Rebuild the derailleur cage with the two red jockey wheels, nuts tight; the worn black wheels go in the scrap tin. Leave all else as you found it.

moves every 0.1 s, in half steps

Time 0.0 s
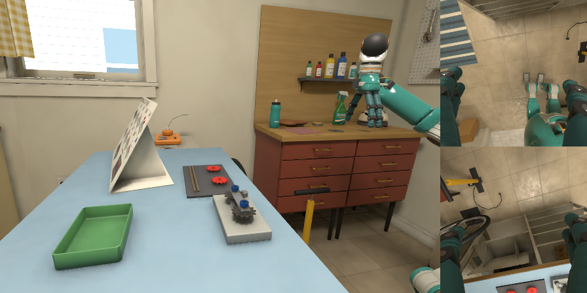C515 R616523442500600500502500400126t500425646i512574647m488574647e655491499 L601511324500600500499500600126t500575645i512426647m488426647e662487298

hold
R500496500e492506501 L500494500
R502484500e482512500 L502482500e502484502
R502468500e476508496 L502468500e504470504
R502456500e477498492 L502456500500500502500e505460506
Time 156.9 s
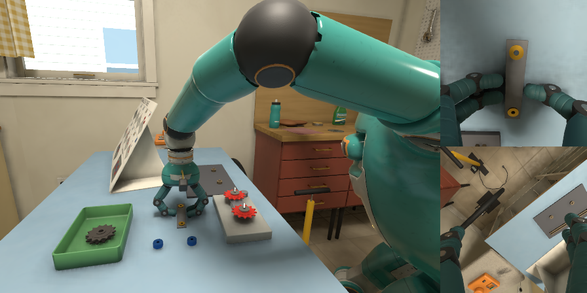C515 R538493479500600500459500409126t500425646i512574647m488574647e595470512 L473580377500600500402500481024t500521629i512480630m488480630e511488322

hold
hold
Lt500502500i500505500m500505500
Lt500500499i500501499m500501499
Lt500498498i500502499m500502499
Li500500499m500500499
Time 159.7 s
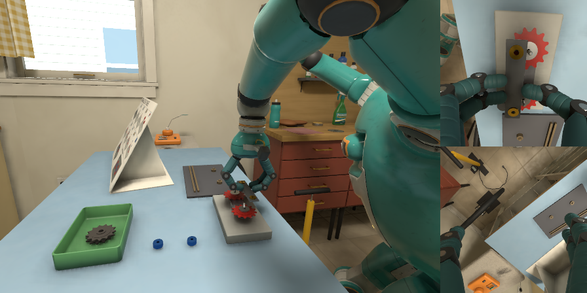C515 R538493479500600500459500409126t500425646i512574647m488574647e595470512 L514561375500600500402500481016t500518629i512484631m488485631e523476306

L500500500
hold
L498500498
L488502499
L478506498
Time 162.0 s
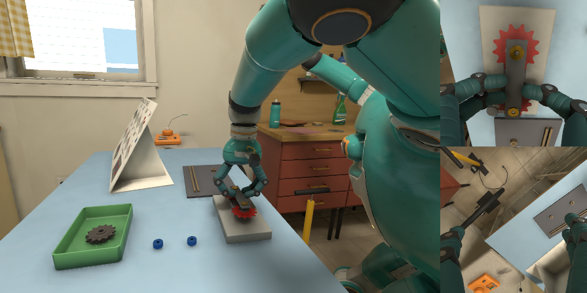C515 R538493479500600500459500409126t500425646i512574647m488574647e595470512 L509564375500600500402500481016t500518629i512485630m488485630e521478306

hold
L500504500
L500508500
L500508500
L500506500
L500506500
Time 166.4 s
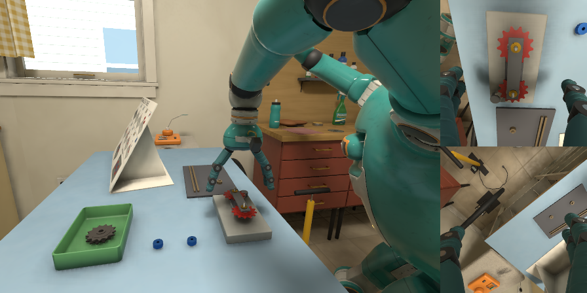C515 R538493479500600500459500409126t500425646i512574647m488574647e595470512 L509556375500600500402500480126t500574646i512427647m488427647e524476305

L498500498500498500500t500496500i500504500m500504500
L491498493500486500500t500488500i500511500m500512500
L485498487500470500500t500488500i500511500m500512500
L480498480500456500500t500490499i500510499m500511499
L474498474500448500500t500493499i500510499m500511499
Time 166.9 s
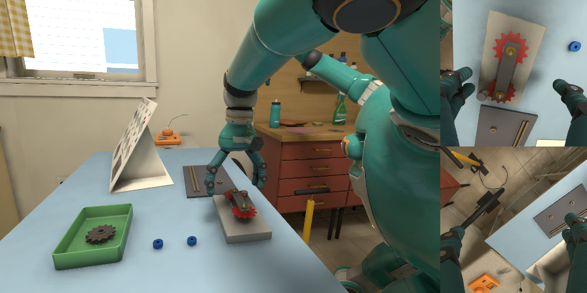C515 R538493479500600500459500409126t500425646i512574647m488574647e595470512 L505555371500600500410500456102t500560646i512440647m488441646e525476303

L467498469500444500500t500495500i500511500m500512500
L465498465500442500500t500495500i500512500m500513500
L463500465500442500500t500494500i500512500m500513500
L463500465500442500500t500492500i500512500m500513500e511500487
L462500463500442500500t500492500i500512500m500512500
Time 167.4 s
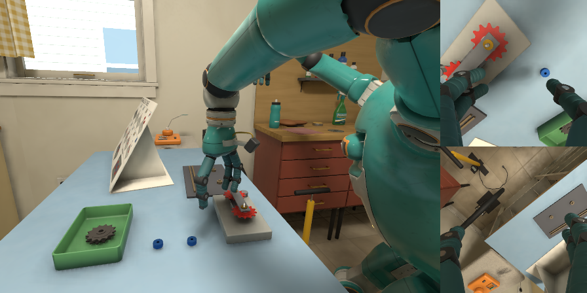C515 R538493479500600500459500409126t500425646i512574647m488574647e595470512 L496555362500600500448500415075t500551646i512458647m488460646e528478298

L463502465500442502500t500491500i500512500m500512500
L463508465500442500500t500491500i500512500m500512500
L463512467500444500500t500491500i500512500m500512500
L467520469500442500500t500490500i500512500m500506500
L471528473500444500500t500488500i500505500m500505500
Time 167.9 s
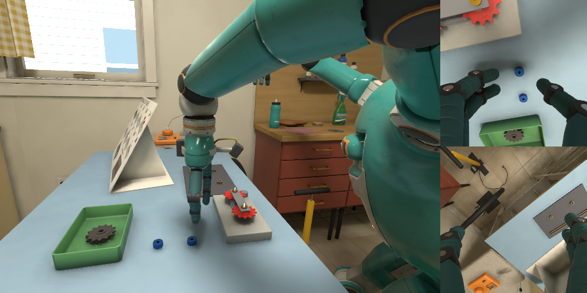C515 R538493479500600500459500409126t500425646i512574647m488574647e595470512 L486559352501600500501500400045t500538646i512475647m488475646e529480295

L480536480500452500500t500488500i500505500m500503500
L487540489500464502500t500488500
L495546494498480500500t500498500i500504500m500502500e489504511
L500544500t500496499i500505499m500505499e487504513
L500528502i500501500m500500501e494504505
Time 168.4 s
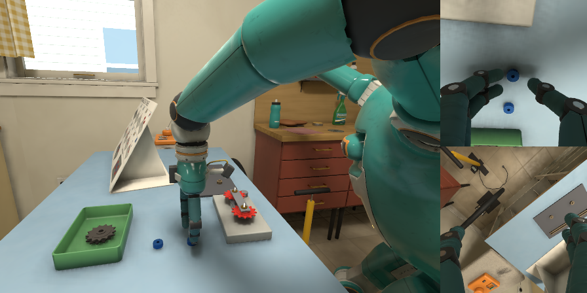C515 R538493479500600500459500409126t500425646i512574647m488574647e595470512 L484569350501600499523499403031t500527646i512479647m488479646e526482297

Lt500494499i500502499m500502500
Lt500498500i500498500m500498500
Lm500499500
L500502500t500499501i500499501m500500501
L500512498t500498500i500502500m500503500
L500522496i500501500m500501500
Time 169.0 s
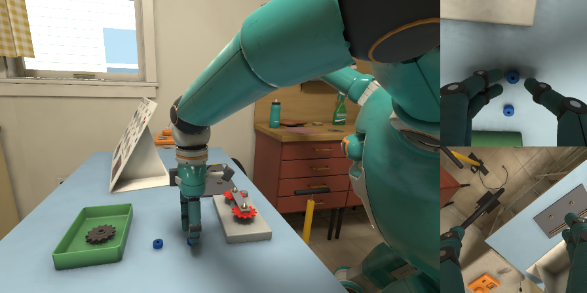C515 R538493479500600500459500409126t500425646i512574647m488574647e595470512 L484571350500600499523499403026t500522645i512479647m488479647e526483297

L500524496t500499500
L500518498
L498510500
hold
L500500498
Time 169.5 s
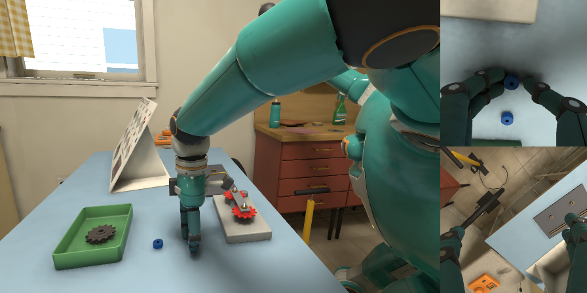C515 R538493479500600500459500409126t500425646i512574647m488574647e595470512 L483575350500600499523499403024t500521645i512480646m488480646e525484298

hold
Lt500496500i500504500m500504500
Lt500495500m500505500
Li500504500
Lt500495500i500504500m500505500
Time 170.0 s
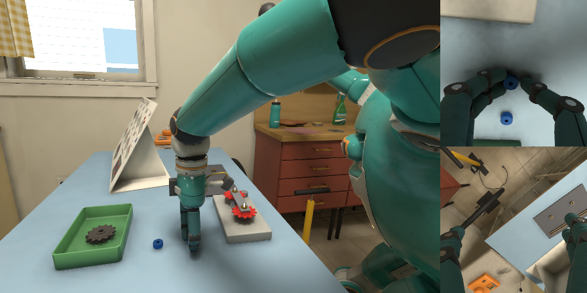C515 R538493479500600500459500409126t500425646i512574647m488574647e595470512 L483575349500600499523499403017t500517645i512483646m488483647e525484298

Lt500495500i500504500m500505500
Lt500495500i500504500m500505500
Lt500501500i500502500m500502500
L500496500t500496498i500503499m500503499
L500488500500502500500t500491496i500506497m500507497
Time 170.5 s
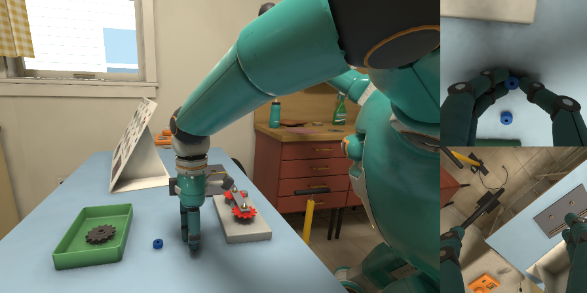C515 R538493479500600500459500409126t500425646i512574647m488574647e595470512 L483575349500600499523499403011t500515646i512486647m488487647e525484298

L502468502502508500500t500486494i500509496m500509496
L505450506500514500500m500509496e513484491
L510434519500522500500i500509497m500509496e510482497
L519428534500526500500e506480503
L529438552500528500500e499476514
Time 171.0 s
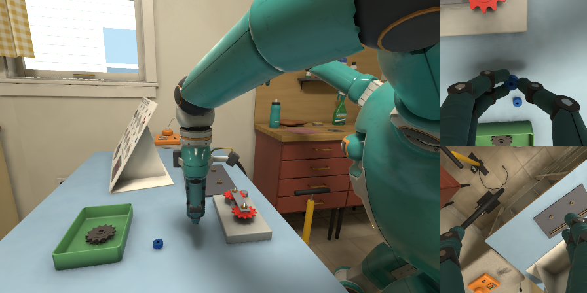C515 R538494479500600500459500409126t500425646i512574647m488574647e595470512 L486561353500600500507500400008t500513645i512487646m488488646e528480296

L539454569500528500500e487478529
L543476578498528500500e478478542
L546492582500528500500
L546502582500528498500
L546508580500528498500
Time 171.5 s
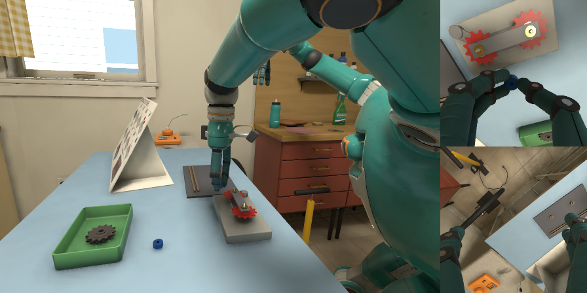C515 R538494479500600500459500409126t500425646i512574647m488574647e595470512 L496554372500600500483500401008t500513645i512487646m488488646e522475308

L536516565502524500500
L527520548502518500500
L514516525
hold
L500500500
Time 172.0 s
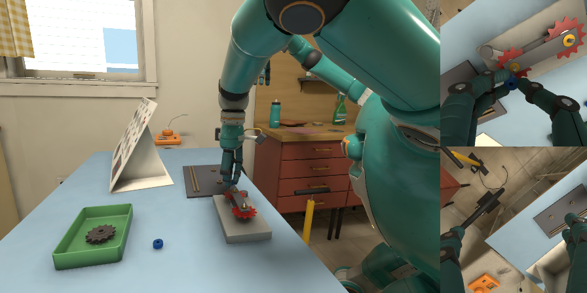C515 R538493479500600500459500409126t500425646i512574647m488574647e595470512 L503558385500600500467500405008t500513645i512487646m488488646e518474317

hold
hold
L508500495
L513502491
L513502491e507492491
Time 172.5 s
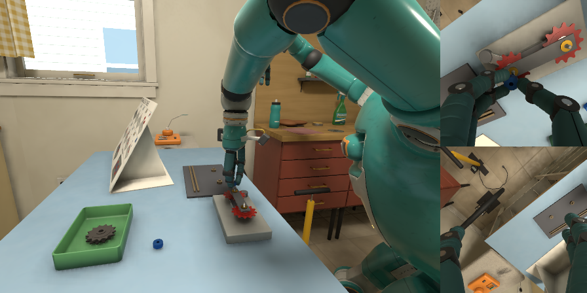C515 R538493479500600500459500409126t500425646i512574647m488574647e595470512 L505558384500600500467500405008t500513645i512487646m488488646e518474316

L511502493
L508504495
L502508498
L500510500
L500510500500508500500
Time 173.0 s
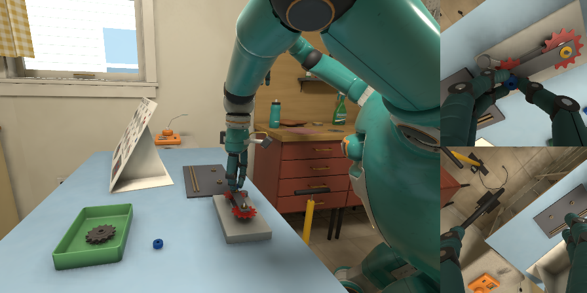C515 R538493479500600500459500409126t500425646i512574647m488574647e595470512 L507560383500600500467500406008t500513645i512487646m488488646e519474315

L498508500500548500500
L498502502500592500500
L498502502498610500500e496506500
L498502502498612500500
L498502502500614500500
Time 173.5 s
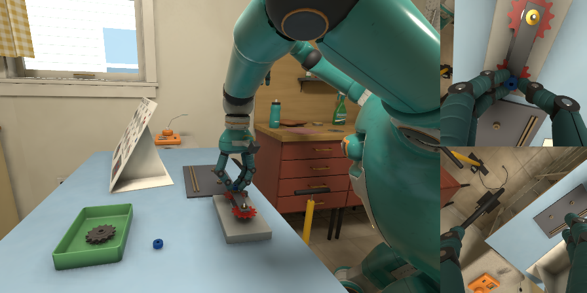C515 R538493479500600500459500409126t500425646i512574647m488574647e595470512 L506560384500600500406500466008t500513645i512487646m488488646e518476315

L498502502500614500500e498506498
L500502502500614502500
L500502502500616502500
L500502502500614500500e498506498
L502500502498614500500
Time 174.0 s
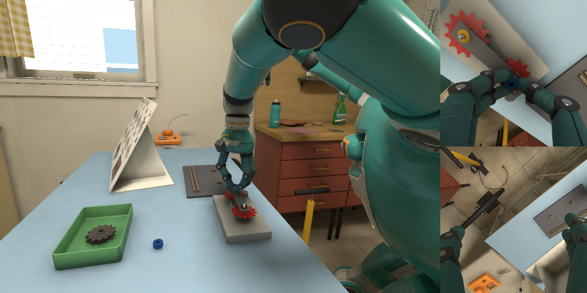C515 R538493479500600500459500409126t500425646i512574647m488574647e595470512 L506561384500600500419500559008t500513645i512487646m488488646e517478315

L502500500500614502500
L502502500500616500500e500504496
L502502500500614500500
L502500500500614502500
L502500498500612502500
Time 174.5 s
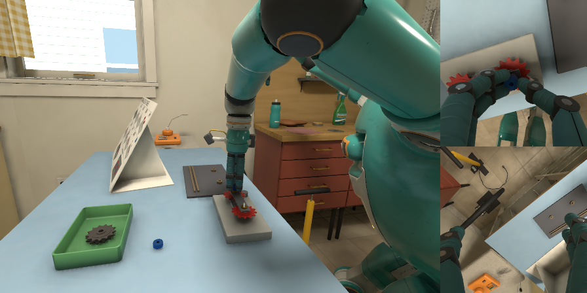C515 R538493479500600500459500409126t500425646i512574647m488574647e595470512 L507560385500600500524500597008t500513645i512487646m488488646e517480314

L502502498498612500500e500502496
L500502498498614500500
L500500496500616500500
L500500496500614500500e501504494
L500502496500614500500
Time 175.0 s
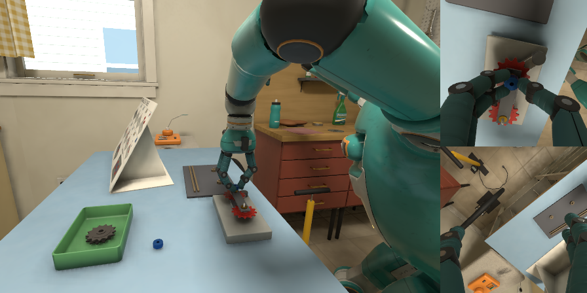C515 R538494479500600500459500409126t500425646i512574647m488574647e595470512 L508561384500600500597500524008t500513645i512487646m488488646e517482313

L498502496500614500500
L498500496500614502500e500506498
L498500496498614502500
L496502496498614500500i500510496m500507498
L496502498498614500500e500502496
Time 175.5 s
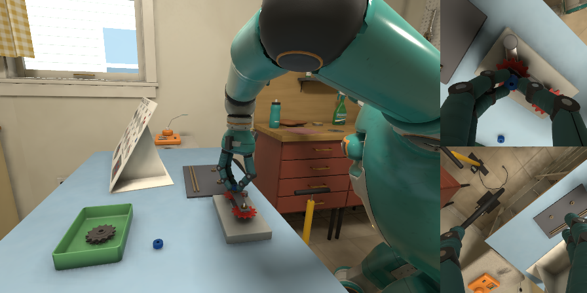C515 R538493479500600500459500409126t500425646i512574647m488574647e595470512 L507561383500600500567500425008t500513645i512487646m488488646e516484312

L496500498500606500500
L496502498500566500500
L498502498500522500500
hold
hold
Lt500491497i500507497m500506498
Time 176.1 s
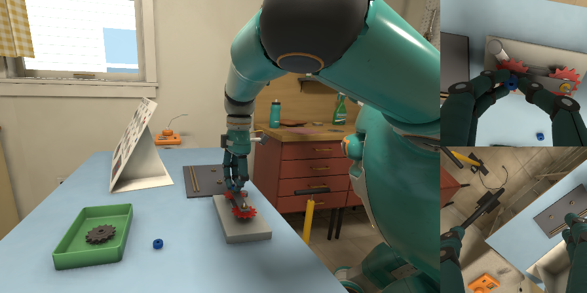C515 R538493479500600500459500409126t500425646i512574647m488574647e595470512 L507561383500600500532500405008t500513645i512487646m488488646e516484311

L498502500500494500500t500497499i500503499m500502499
L498502500500472500500t500501500i500499500m500499500
L500502500500444500500t500502500i500498500m500498500
L500500500500414500500t500503500i500497500m500497500e502490502
L502500502500392500500t500503500i500497500m500496500
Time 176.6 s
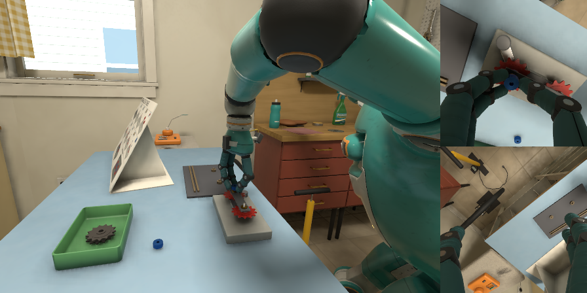C515 R538494479500600500459500409126t500425646i512574647m488574647e595470512 L507561383500600500566500425013t500515645i512484646m488485646e516483312

L502500502500384500500t500503500i500497500m500497500
L502500504502384500500i500498500e501492506
L500500504502384500500t500502500m500499500
L500498504502384500500m500499500
L500500502502384498500m500499500e501494506
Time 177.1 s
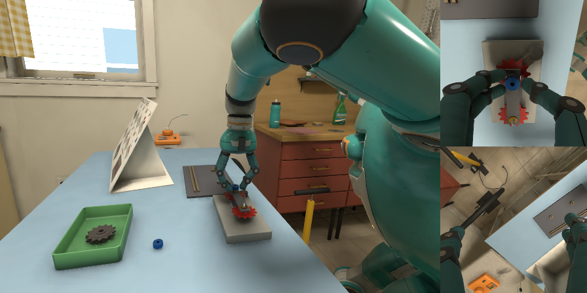C515 R538493479500600500459500409126t500425646i512574647m488574647e595470512 L507561384500600500597500525020t500519645i512482646m488482646e516482313

L498500502500384498500t500501500
L496500502500382500500
L498500502500382500500e500494504
L498500500502382500500
L496500500500384500500e502488504
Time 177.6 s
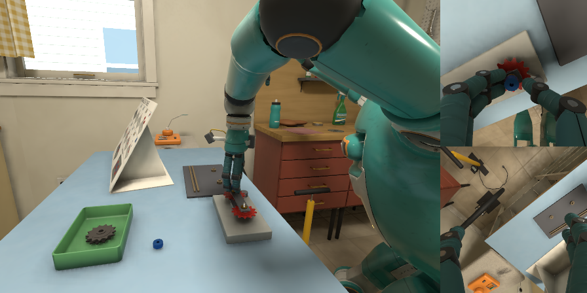C515 R538494479500600500459500409126t500425646i512574647m488574647e595470512 L507561385500600500521500598021t500520645i512482646m488482646e517480314

L496500500500384500500
L498498500500384500500
L498500498500384500500e502492502
L498500498502384500500
L500500498502384500500
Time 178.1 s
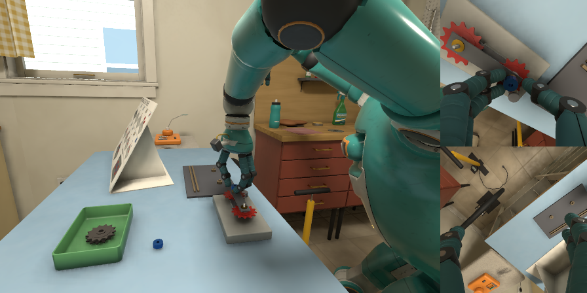C515 R538493479500600500459500409126t500425646i512574647m488574647e595470512 L506561384500600500422500563021t500520645i512482646m488482646e517478315

L500500496500384500500e502492504
L500500496500382498500
L500500498502382500500e504490502
L500500498500384500500
L502500498500384500500
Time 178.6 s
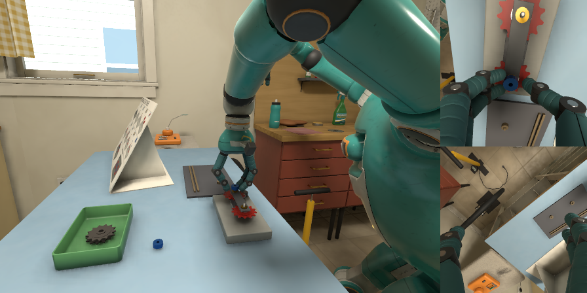C515 R538493479500600500459500409126t500425646i512574647m488574647e595470512 L506561384500600500409500459021t500520645i512482646m488482646e518476315

L502500498500382500500e502492502
L502500498502392500500
L502500500502432500500
L502502500500476498500
L500500500
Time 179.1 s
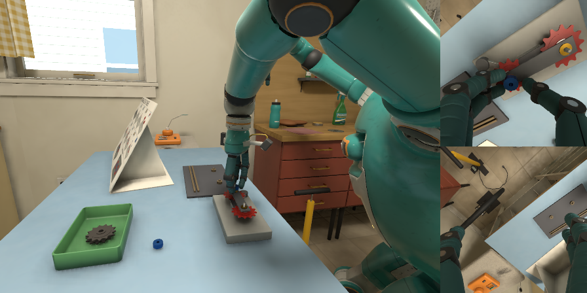C515 R538493479500600500459500409126t500425646i512574647m488574647e595470512 L507561383500600500461500408021t500520645i512482646m488482646e518475315

hold
Lt500496500i500504500m500504500
Lt500495500i500505500m500505500
hold
Lt500495500i500505500m500505500
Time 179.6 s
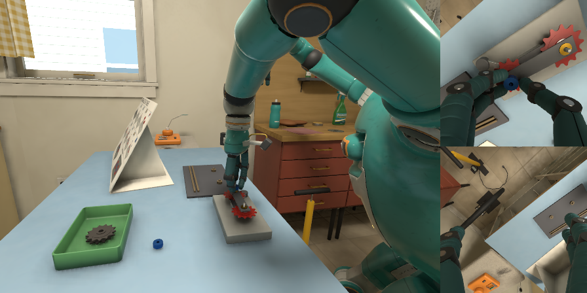C515 R538493479500600500459500409126t500425646i512574647m488574647e595470512 L507561383500600500461500408013t500515645i512485647m488485647e518475315

Lt500495500i500499500m500499500
Lt500499500i500501500m500501500
L500500500500504500500t500496498i500505498m500505498
L500500500500526500500t500492496i500510497m500510497e500498504
L498502500500556500500t500488494i500512495m500511495
L498500502500586500500m500510496
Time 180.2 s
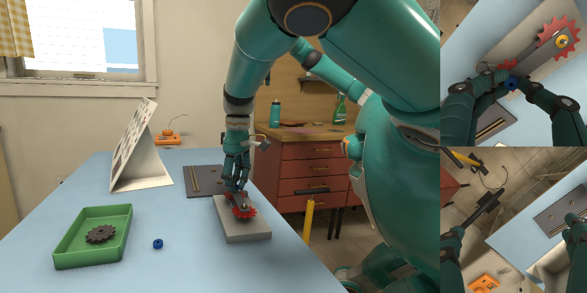C515 R538494479500600500459500409126t500425646i512574647m488574647e595470512 L506561383500600500442500419009t500513645i512487647m488487646e518475315

L498500502500606502500t500488495e498504500
L498500502500616502500i500510497
L498500502498618500500
L498500502498618500500e498504498
L500500502500618500500
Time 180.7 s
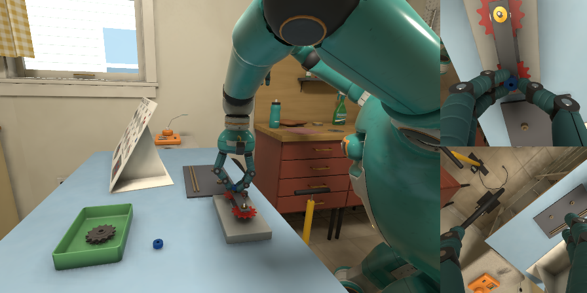C515 R538494479500600500459500409126t500425646i512574647m488574647e595470512 L506561384500600500401500511008t500513645i512487647m488487646e517477315

L500500502500618502500
L500500502500618502500
L500500502500618500500e498504502
L500500502500616500500
L502500500500618502500
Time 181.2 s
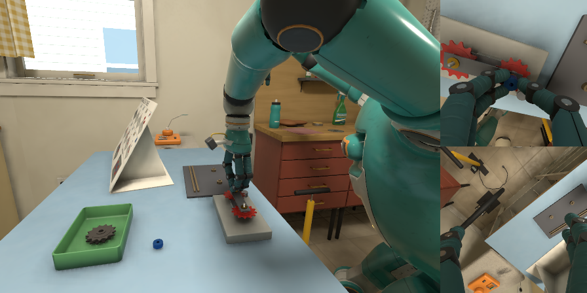C515 R538493479500600500459500409126t500425646i512574647m488574647e595470512 L507561385500600500466500594008t500513645i512487647m488487646e517479315

L502500500500618502500e500504498
L502500500498618500500
L502500500498616500500
L500500498500616500500
L500500498500618500500e501502494
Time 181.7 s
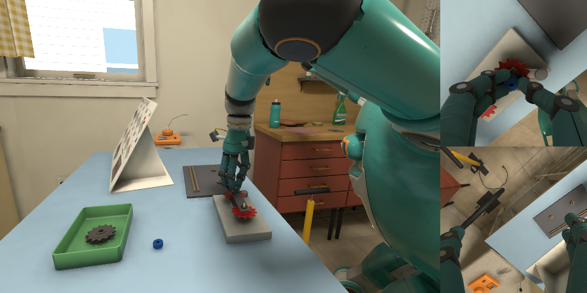C515 R538493479500600500459500409126t500425646i512574647m488574647e595470512 L507561384500600500569500572008t500513645i512488647m488487646e516481314

L500500498500618500500
L500500498500616500500
L500500496500616500500e501502494
L500500496500618502500
L498500498500618502500
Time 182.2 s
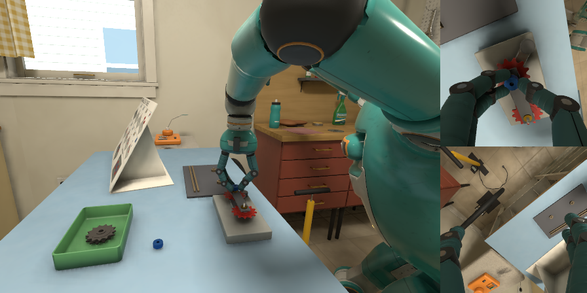C515 R538493479499600500459500409126t500425646i512574647m488574647e595469512 L508561384500600500595500470008t500513645i512488647m488488646e516482312

L498500498498618500500
L498500498498618500500e500500500
L498500498498610500500
L498500498500568500500
L498500498500524500500
